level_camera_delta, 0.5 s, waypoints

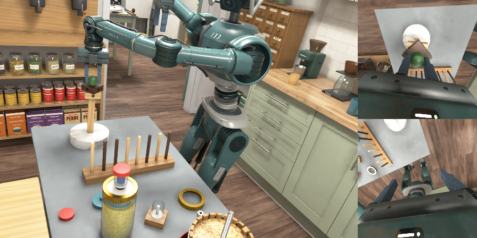R -46 226 1247, 0 100 0, -29 0 96, 110. L -270 439 1077, 0 100 0, 97 1 23, 33. Base. Camera 1518, 7 46 89, 99 -16 0

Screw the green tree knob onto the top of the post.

R500500500 L500503500501615499467 B500500500
